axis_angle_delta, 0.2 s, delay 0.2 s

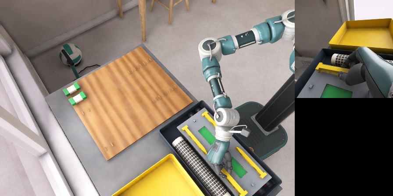R 581 181 80, -10 71 -69, 99 14 0, 2, tips 15 35 124, 16 60 125, 7 45 63, -10 43 56, -22 41 51. Base. Camera 919 213 1005, -21 -45 -87, -88 46 -3

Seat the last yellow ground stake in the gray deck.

position: -0.1 -0.1 -0.8; rotation: 0.53 -0.73 -0.43 1.9; gripper: 0.0; thumb: 0.1 0.8 -0.2; index: 0.1 -0.8 -0.3; middle: 0.0 0.0 0.0; ring: 0.0 0.0 0.0; little: 0.1 -0.1 0.0
base: 0.0 0.0 0.0
